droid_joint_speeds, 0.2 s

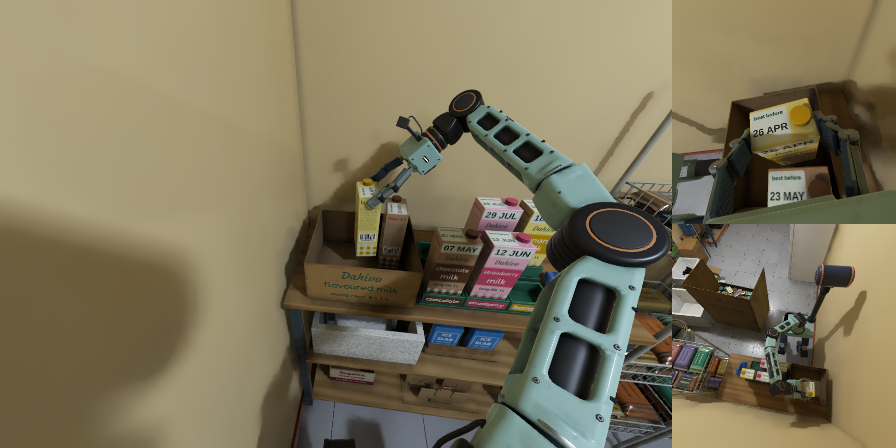R joints -135 -63 -86 61 -25 91 -67, 588 81 247, -6 70 -71, 100 7 -1, 88. Torso joints 180. Base. Head 4 35. Camera 9 141 553, 81 5 -58, 6 -100 0

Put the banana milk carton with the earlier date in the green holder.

[-0.30, 0.28, 0.07, -0.72, 0.10, 0.50, 0.16, 0.43, 0.000, 0.000, 0.000, 0.00, 0.00, 0.00]
